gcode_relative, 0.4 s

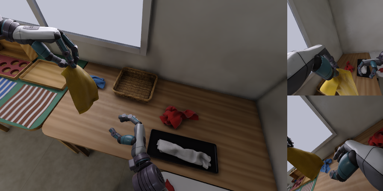R 627 -13 202, 7 95 -30, 100 -7 0, 45, tips 21 25 153, 30 90 155, 6 91 155. L 677 206 408, 9 -51 -86, -70 58 -42, 0, tips 20 -44 154, 30 -62 155, 6 -64 154. Base. Camera 441 -191 777, 54 22 -81, 46 -88 7

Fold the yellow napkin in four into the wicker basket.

T1 G91 G1 X-2.1 Y2.5 Z0.2 A-0.1 B0.1 C-3.3 S45.0
T2 G91 G1 X2.9 Y-1.0 Z2.7 A0.0 B-0.2 C9.9 S0.0
